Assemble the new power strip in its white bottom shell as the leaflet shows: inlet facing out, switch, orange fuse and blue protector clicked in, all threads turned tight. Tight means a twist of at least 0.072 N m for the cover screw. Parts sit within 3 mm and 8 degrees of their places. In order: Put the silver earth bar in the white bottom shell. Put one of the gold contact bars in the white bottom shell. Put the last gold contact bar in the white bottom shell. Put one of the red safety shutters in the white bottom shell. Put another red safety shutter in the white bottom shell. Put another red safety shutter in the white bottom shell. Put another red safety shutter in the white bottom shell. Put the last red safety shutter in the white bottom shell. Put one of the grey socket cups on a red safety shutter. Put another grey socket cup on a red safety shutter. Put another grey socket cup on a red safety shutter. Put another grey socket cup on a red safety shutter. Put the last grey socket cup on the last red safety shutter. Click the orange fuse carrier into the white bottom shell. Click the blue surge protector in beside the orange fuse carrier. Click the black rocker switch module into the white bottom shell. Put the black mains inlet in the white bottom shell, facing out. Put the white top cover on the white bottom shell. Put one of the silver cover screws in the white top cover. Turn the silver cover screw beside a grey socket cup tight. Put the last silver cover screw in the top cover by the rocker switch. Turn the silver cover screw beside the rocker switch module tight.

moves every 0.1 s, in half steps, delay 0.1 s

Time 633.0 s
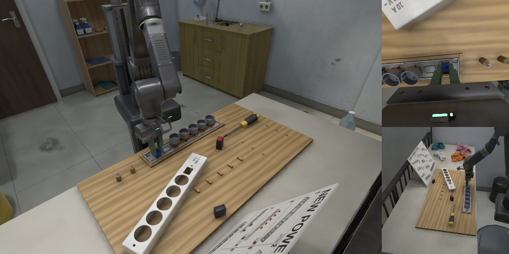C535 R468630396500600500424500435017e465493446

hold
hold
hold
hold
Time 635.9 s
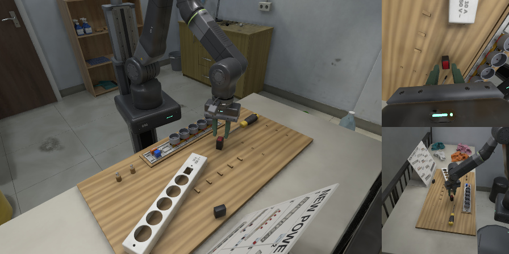C535 R525621407499600500407499538031e488495458

R495510502
R495520502498502499500
R497528501
R498530499
R498526499
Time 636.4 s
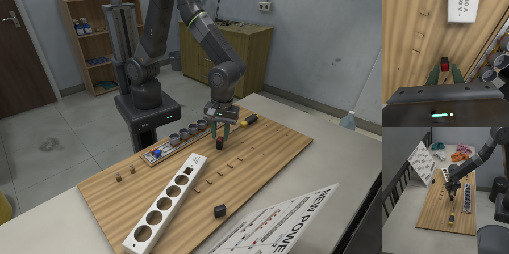C535 R524626407500600500408500538031e491497456

R497516501
R498508504
hold
hold
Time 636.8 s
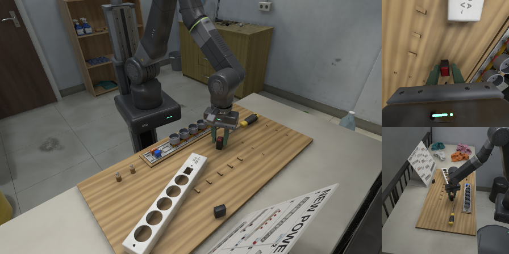C535 R524630407500600500408500538031e492498455

R498498499501500498469
hold
R497498501500500500500
hold
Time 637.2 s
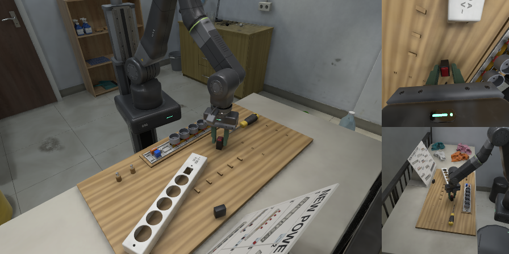C535 R524630407500600500408500538021e492498455

hold
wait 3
R499486502
R499468502500502500500
R496440500500506500500
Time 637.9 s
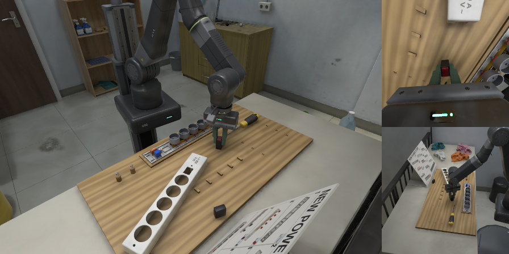C535 R524628407500600500408500538020e490497456

R489420500500510500500
R467412501500516500500
R444418499500522500500
R416444497500524500500
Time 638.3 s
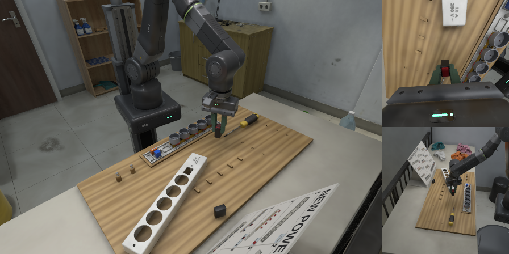C535 R520611407500600500412500547020e478489464

R401470497500524500500
R392488497500522500500
R392498497499522502500
R392506497501522503500
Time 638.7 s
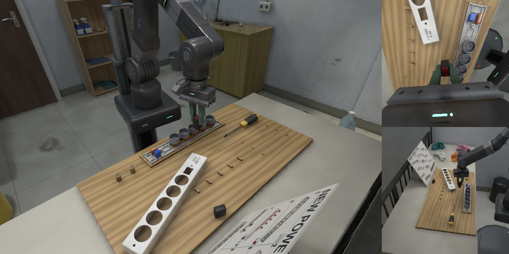C535 R501605406501600500420501560020e468485468

R396516497500520500500
R411540498500520500500
R431560498499520502500
R461562498499514502500
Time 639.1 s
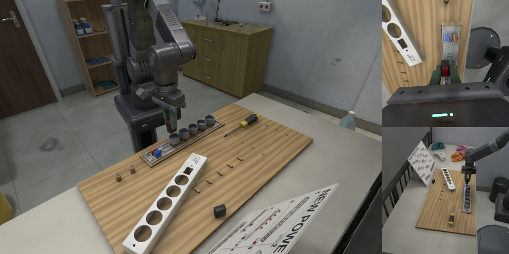C535 R480610406501600500430501572020e461484467

R486550502
R499538502
R500532500
R499528502
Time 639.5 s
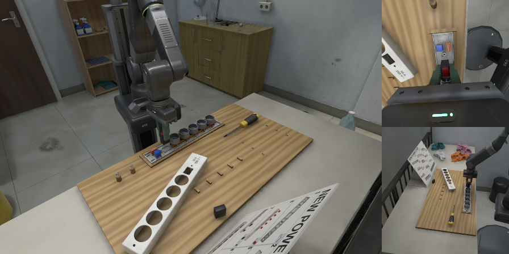C535 R475622405500600500435500576020e465488457

R499524502
R501514503
hold
hold
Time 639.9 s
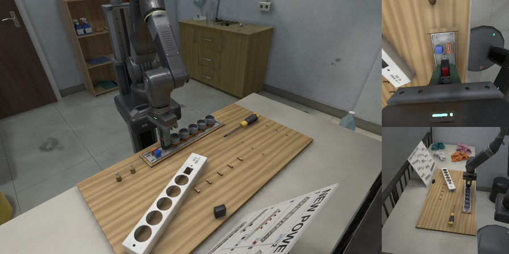C535 R475626405500600500435500576020e467489454

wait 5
R502500501
hold
R500498500
hold
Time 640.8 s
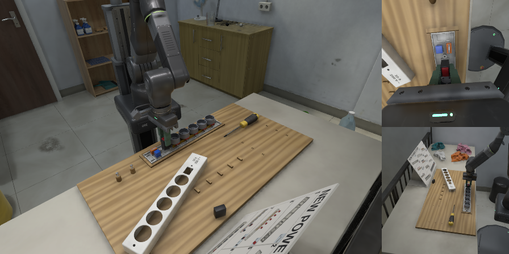C535 R475626405500600500435500576020e467489454

R499500502
R499502502
R499506502
R499508502
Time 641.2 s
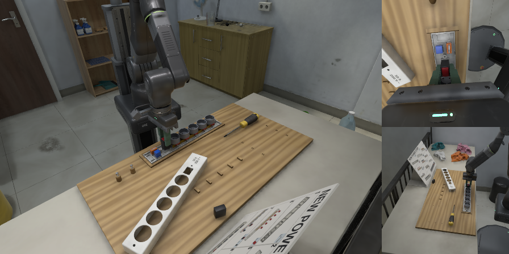C535 R475626405500600500435500576020e467490454

R499508502
R499506502
R499508502
hold
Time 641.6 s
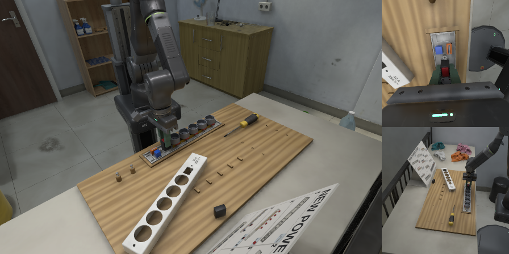C535 R475628405500600500435500576020e468490452

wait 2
R499506502
R499510502
R499514502
R499518502
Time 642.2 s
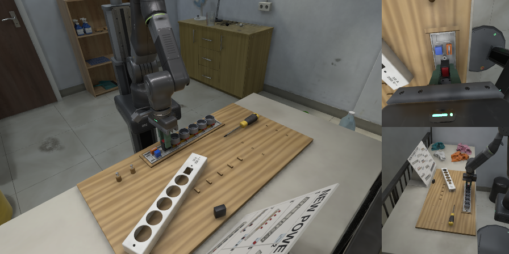C535 R475629405500600500435500576020e468491452

R499520502
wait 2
R499524502
R499526502
R499526502
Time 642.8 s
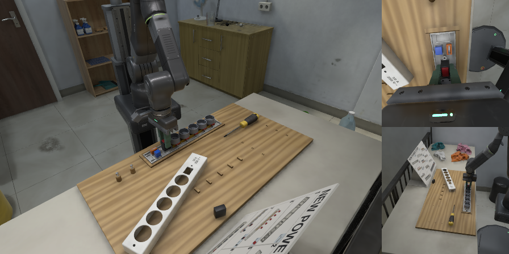C535 R475629405500600499435501576020e468491452

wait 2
R499516502
R499506502
R499502502
R499500502500502500510
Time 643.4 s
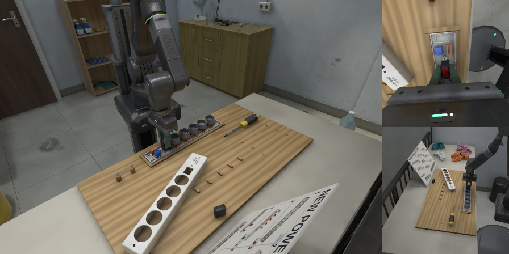C535 R475629405500600500435500576020e468491452

R499500502500502500506
R502500501500500500500
hold
R499498502
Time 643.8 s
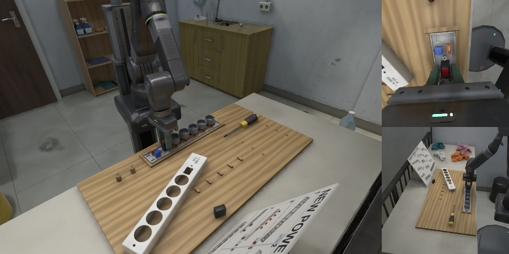C535 R475629405500600500435500576030e468491452

hold
hold
R500500500
hold
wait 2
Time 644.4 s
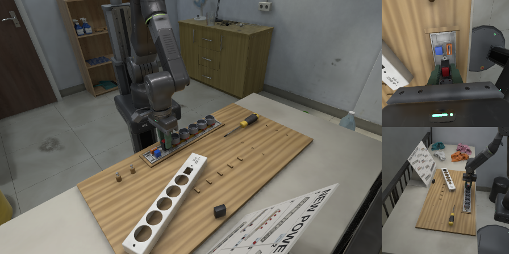C535 R475629405500600500435500576026e468491452

R499484502
R499466502
R500452500500498500500
R505452494500492500500
R521462468500480500500
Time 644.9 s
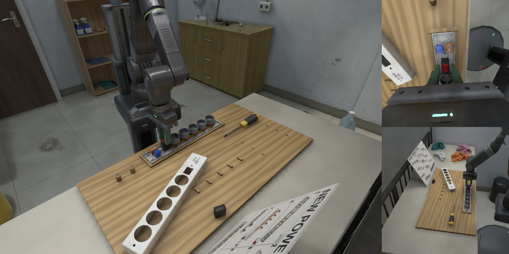C535 R475623405500600500435500576026e465488457

R539474437500470500514
R551488415500466500500
R556496409500464500500
R557500407500458500500
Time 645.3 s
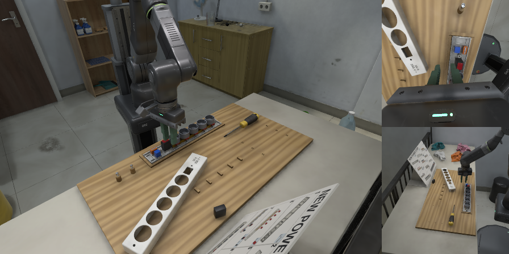C535 R482617393500600500421500562026e467490454

R557500407500452500500
R556500409500450500500
R556498409498448499500
R556498409498448499500
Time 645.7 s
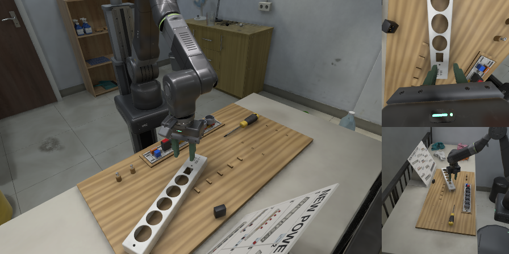C535 R495617373500600501405499532040e475498441

R557500407498450499500
R557502407500454500500
R556504409500458500500
R552516418498460499500
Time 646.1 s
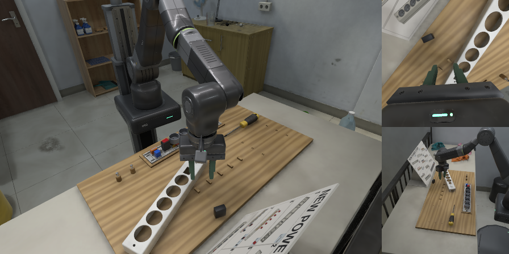C535 R509617350499600501400499491040e485514425

R544528430499464497500
R526534457499474497500
R509530484498484499500
R500516500
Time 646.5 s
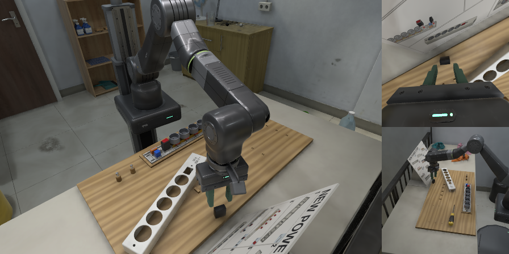C535 R516623338500600501405500468040e489526417

hold
R499500502
hold
R499500502
R499506502500504500500
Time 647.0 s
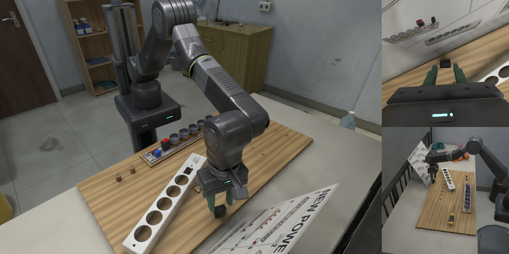C535 R516625338500600500406500467040e489526417

R499514502500506500500
R500522500
R499526502
R499522502
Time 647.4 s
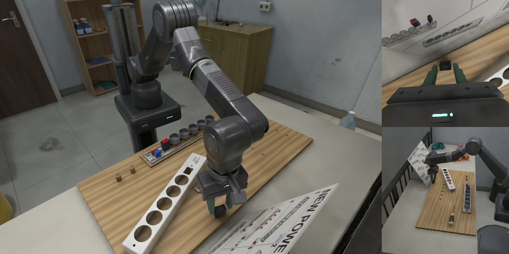C535 R517629337500600500405500469040e490527416

R499512502
R499504502
hold
R499500502500500500460
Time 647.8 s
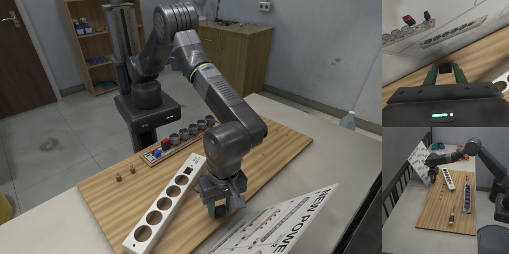C535 R516631338500600500405500469040e490529415

hold
hold
hold
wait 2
R499484502500498500500
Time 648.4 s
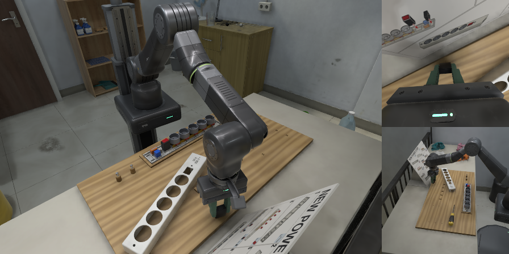C535 R516631338500600500405500469029e491529415

R498468504500494500500
R490444513500478500500
R475432526500458500500
R453440547500442500500
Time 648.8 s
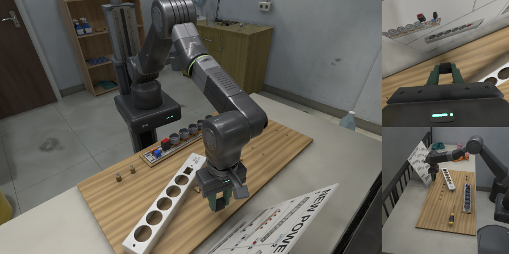C535 R514621340500600500411500454029e488522419

R436460565500434500500
R426478577500432500500
R425490580502430501500
R425498580502428501500
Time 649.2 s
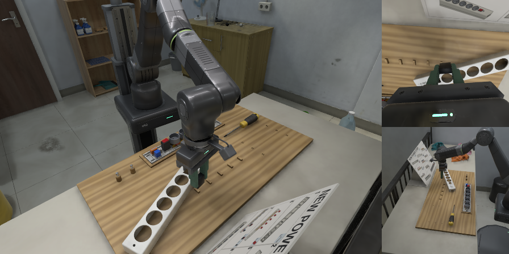C535 R501616353500600500439500421029e481510428

R423500579500426500500
R423498579500424500500
R423498579502426501500
R425498580501428503500
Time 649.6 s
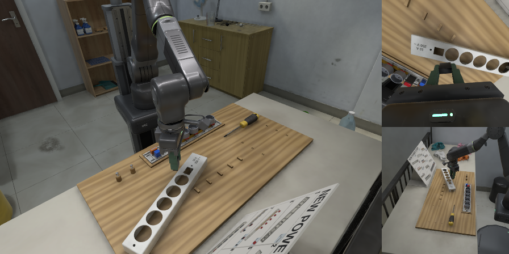C535 R483616372501600500497500400029e469497441

R425500580499430502500
R425506580500434500500
R427516575500440500500
R443534560500446500500
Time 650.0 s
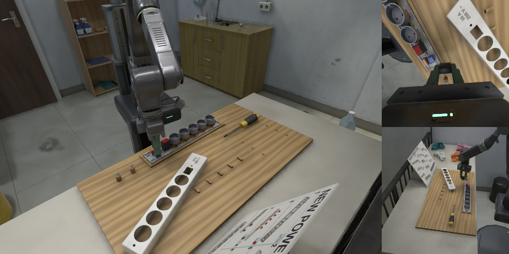C535 R469617387500600500539500408029e463491448

R462548540502452501500
R482546520502468501500
R495534506
R499518502
